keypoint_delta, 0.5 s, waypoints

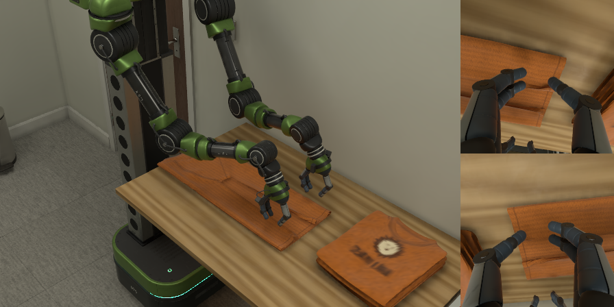R 144 1235 1379, -2 100 2, -68 -3 73, 34, tips 0 -26 145, 12 25 146, -12 25 146. L 296 1235 1525, -2 100 2, 78 3 -63, 34, tips 0 26 145, 12 -25 147, -12 -25 146. Base. Camera 2109, 0 58 82, 100 0 0

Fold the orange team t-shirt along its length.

R534549464493502507494498507t500500500i500500500m500500500 L534550465494502502489497509i500500500m500500500 B500500500
